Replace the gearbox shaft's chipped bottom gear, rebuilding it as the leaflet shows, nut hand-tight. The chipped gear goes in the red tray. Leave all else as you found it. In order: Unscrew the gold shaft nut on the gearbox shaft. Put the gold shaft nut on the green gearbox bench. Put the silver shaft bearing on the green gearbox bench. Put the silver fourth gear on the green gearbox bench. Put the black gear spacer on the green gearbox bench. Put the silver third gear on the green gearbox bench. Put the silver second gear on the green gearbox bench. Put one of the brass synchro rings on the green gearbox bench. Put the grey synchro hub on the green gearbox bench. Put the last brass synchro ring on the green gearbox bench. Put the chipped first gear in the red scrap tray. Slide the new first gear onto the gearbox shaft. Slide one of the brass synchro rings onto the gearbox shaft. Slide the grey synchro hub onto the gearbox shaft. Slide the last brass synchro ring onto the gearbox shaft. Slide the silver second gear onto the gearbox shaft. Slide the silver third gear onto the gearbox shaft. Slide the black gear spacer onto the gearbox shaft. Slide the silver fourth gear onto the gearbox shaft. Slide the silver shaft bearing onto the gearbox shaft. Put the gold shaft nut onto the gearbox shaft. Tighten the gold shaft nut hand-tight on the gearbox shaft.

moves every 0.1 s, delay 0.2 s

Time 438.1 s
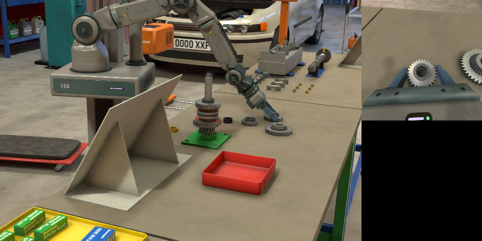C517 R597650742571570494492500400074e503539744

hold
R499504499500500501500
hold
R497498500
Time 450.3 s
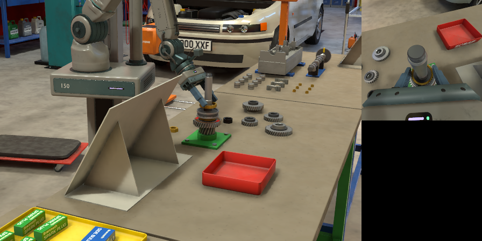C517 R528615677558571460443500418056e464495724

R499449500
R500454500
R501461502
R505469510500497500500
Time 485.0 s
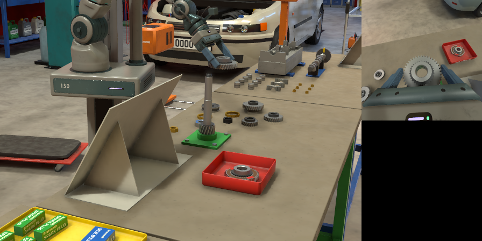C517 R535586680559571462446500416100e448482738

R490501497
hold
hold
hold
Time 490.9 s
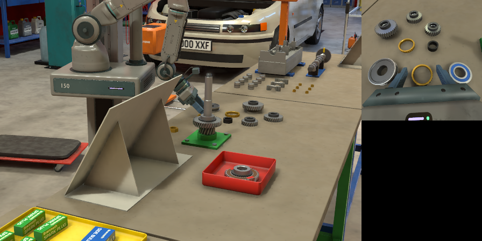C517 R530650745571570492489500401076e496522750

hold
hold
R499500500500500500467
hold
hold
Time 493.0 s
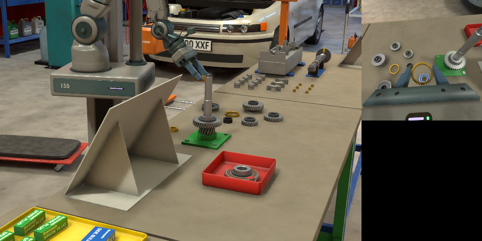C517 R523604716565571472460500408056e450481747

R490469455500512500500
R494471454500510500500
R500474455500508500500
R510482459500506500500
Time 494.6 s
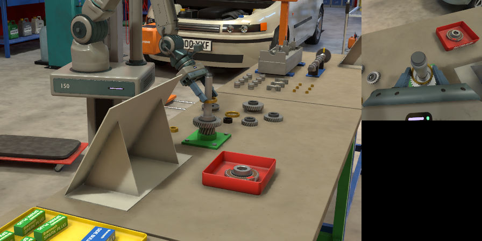C517 R528621678558570459442500418056e470500723

R500506501
R500501501
hold
hold
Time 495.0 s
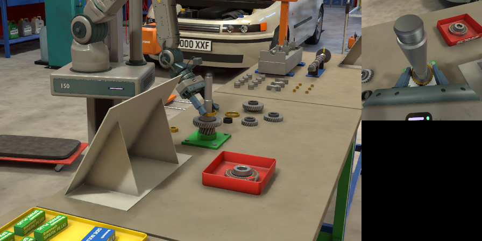C517 R528627678558570459442500418056e473503722

R499504499
R499508499
R500510500
R500510500
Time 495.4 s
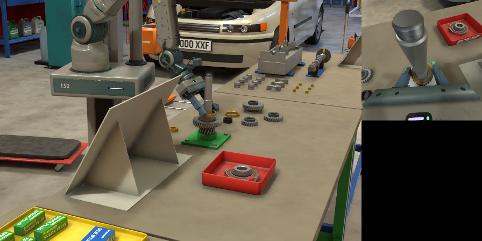C517 R527628677558570459442500418056e473503721

R500506500
hold
hold
R500502500500500500520
hold
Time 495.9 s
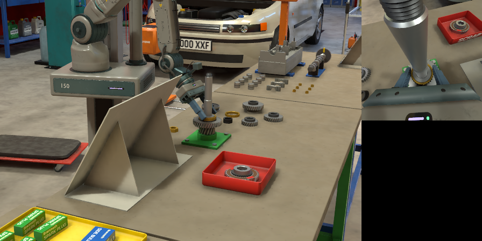C517 R528631677558570459442500418056e475506720

hold
hold
R496498503
R490496507
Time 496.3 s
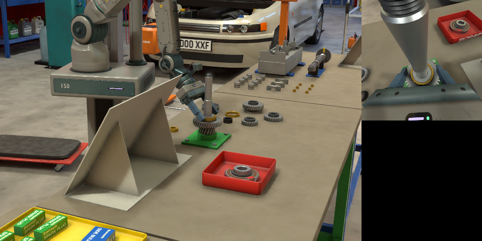C517 R528632677558570459442500418076e476507720

R484493515500499500500
R478492527500497500500
R483496539500494500503
R496502548500491500500
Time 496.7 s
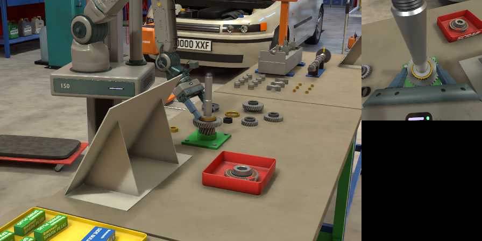C517 R524630681559570459443500418076e474504721

R506506552500488500500e512502520
R510508553500487501500
R511509554500487500505
R511509554500487500500
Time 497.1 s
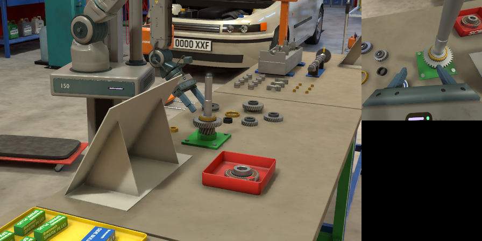C517 R522631703564570469456500410079e477503731

R511509553500487500500
R511508554500487500500
R511508554501487500505
R511508553501487500500e512508525
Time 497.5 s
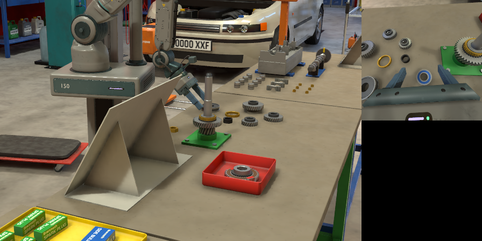C517 R527634727569570481474500403084e483506739

R510509553500487500500
R510509554500487500500
R511508552500488500504
R510508549500488500500
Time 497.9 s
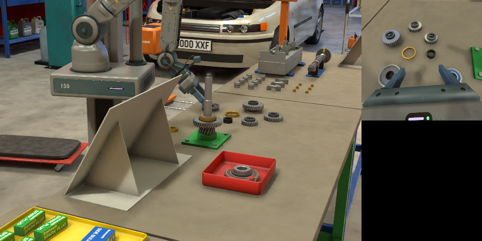C517 R532638750571570495494500400089e488510750

R508506541500490500500
R504505529501493500500
R502502517501496500500
R501501507500498500500
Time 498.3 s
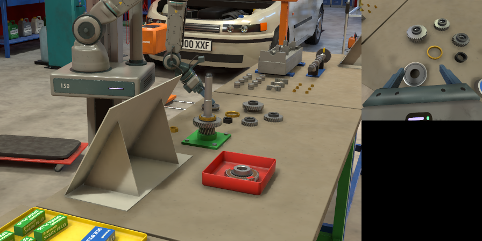C517 R536641770571570507509500400093e491513758

hold
hold
hold
R500504500
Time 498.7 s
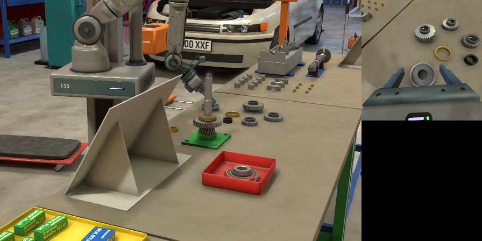C517 R537642773570570509512500401093e491513758

R500510500
R501516500
R501518499
R500515499
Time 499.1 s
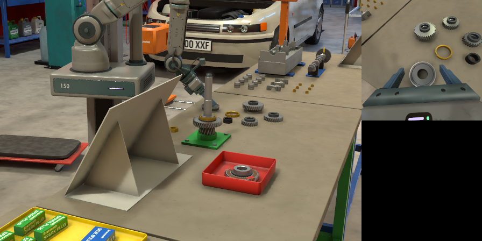C517 R537646773570570509512500401093e494517758

R500510500e506510504
R500505500
hold
hold
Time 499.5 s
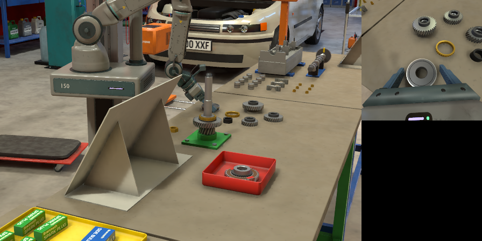C517 R537651773571570509512500401093e497522759

hold
R500500500500500500464
hold
hold
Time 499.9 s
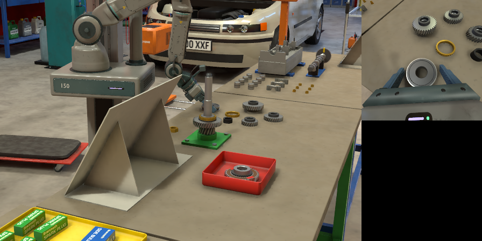C517 R537651772571570509512500401093e497522759

hold
R500498500
R500492500
R500483498
R499472490500503499500
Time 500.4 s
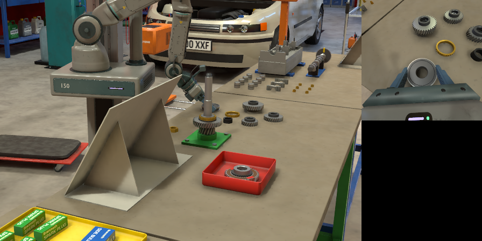C517 R537651772570571509512500401070e497521759

R497464479500506499500
R497462469500508500500
R497464461500510500500
R497465458500511499500
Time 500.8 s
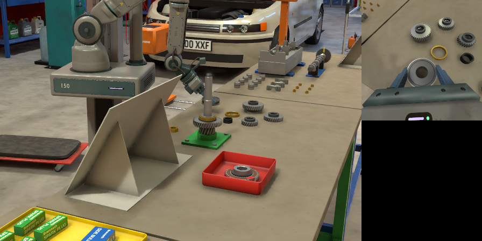C517 R536639766571571504506500400070e487508755

R496465458500511499500
R496465459500511500500
R496466459500511500500
R496466458500511499500
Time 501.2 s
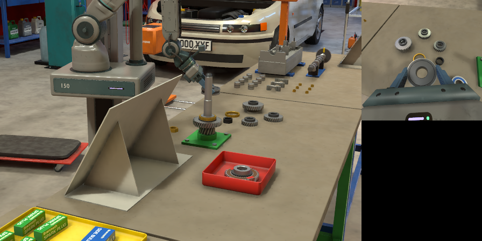C517 R535626750571570495492500400070e478498750

R496465458500511499500
R496465459500510500500
R497465459500509500500
R497465459500508499500
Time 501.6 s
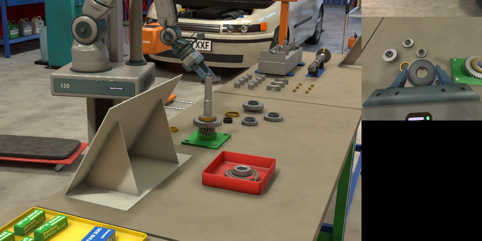C517 R533609730569571482474500403070e459485746

R496466458500508499500
R496467458499509500500
R496469456499509500500
R496477454500508499500
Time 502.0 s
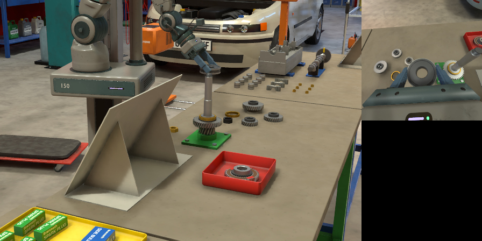C517 R531597714566571475464501407070e449481744

R495485450500509499500
R496494450500509500500
R496499456500508500500
R496502466500507500500
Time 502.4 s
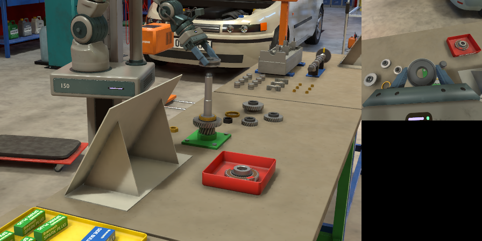C517 R529587691562570465450500413070e443480739

R497501478499505499500
R499499491
R499498498
R499498500500500500500
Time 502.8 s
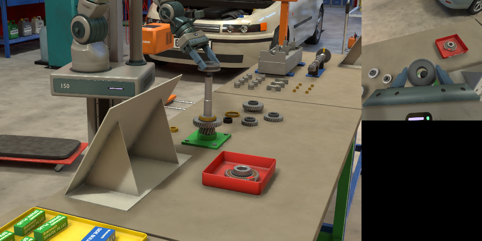C517 R528588678558570460443500418070e445481736

hold
hold
hold
hold
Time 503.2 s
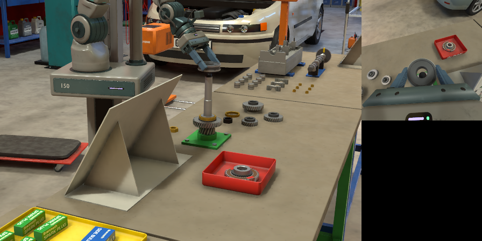C517 R528588677558570459442500418070e445481735

hold
R499499501
hold
R499498501
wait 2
R499506500
R499516500
R499528500e521512491
R499536500
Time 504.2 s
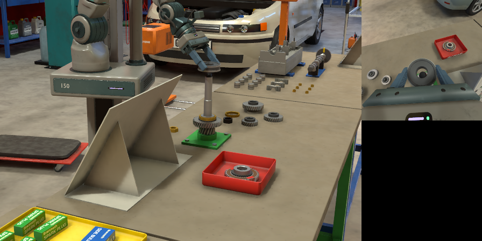C517 R527590677558570459443500418070e448483734

R499541501
R499543500
R499543501
R499541502
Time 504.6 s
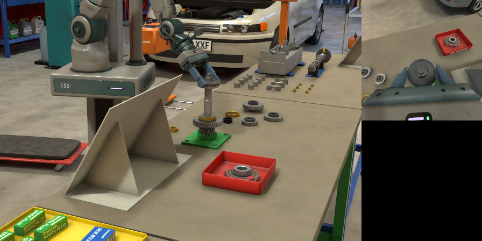C517 R528607677558570459443500418070e460491727

R499534501
R499526501
R499517501
R499511501
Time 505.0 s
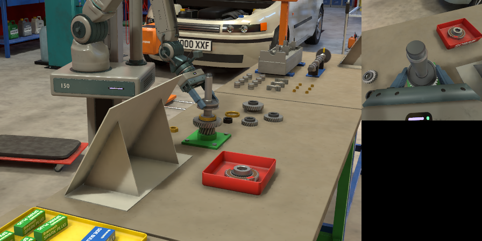C517 R528624677558570459443500418070e470501720

R499505501
hold
hold
R499501500500500501524
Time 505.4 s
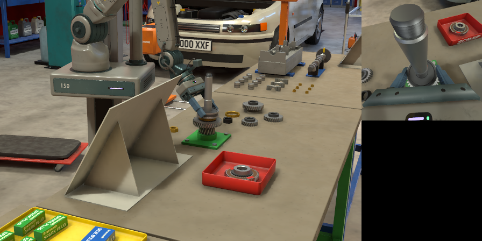C517 R528628677559570459443500418070e472504719

hold
hold
hold
R499499501
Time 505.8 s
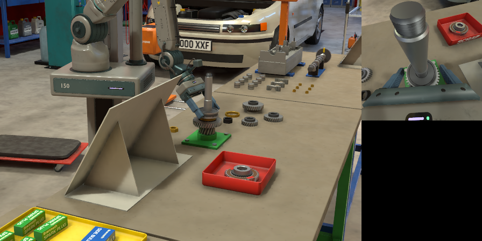C517 R528629677558570459443499418094e473504719

R494496504
R488492509
R479486516
R475483525500499500497
R482488536500496500500
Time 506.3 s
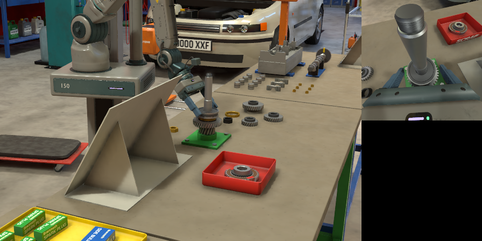C517 R524626680558570459443500418094e469500722

R496496545500492500500
R512506547500490500500
R523513545500490500495e521510517
R528516543500489500500e525515516
